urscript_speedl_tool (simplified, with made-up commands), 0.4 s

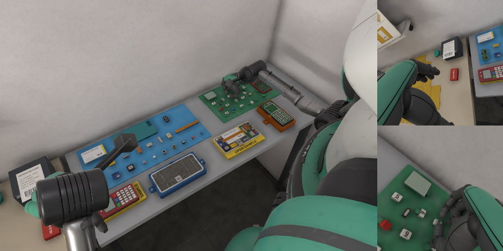R 149 799 863, 0 100 0, -54 0 84, 3, tips 17 34 106, 18 60 108, 6 43 74, -11 40 66, -22 39 59. L -218 472 211, 0 100 0, 83 0 -56, 96, tips 15 12 123, 21 -106 124, 4 -106 125, -12 -107 122, -28 -104 102. Base. Camera 812, -3 75 66, 100 3 0

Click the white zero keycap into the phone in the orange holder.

right: speedl(in_tool([0.001, 0.001, 0.011, 0.01, -0.01, -0.02]), a=5)
right: rq_move(251)
right: set_thumb([0.000, 0.003, 0.005])
right: set_index([0.000, -0.003, 0.005])
right: set_middle([0.000, 0.000, 0.000])
right: set_ring([0.003, 0.000, 0.000])
right: set_little([0.000, 0.000, 0.000])
left: speedl(in_tool([0.000, 0.000, 0.000, 0.00, 0.00, 0.00]), a=5)
left: rq_move(0)
left: set_thumb([0.000, 0.000, 0.000])
left: set_index([0.000, 0.000, 0.000])
left: set_middle([0.000, 0.000, 0.000])
left: set_ring([0.000, 0.000, 0.000])
left: set_little([0.000, 0.000, 0.000])
set_base([0.000, 0.000, 0.000])
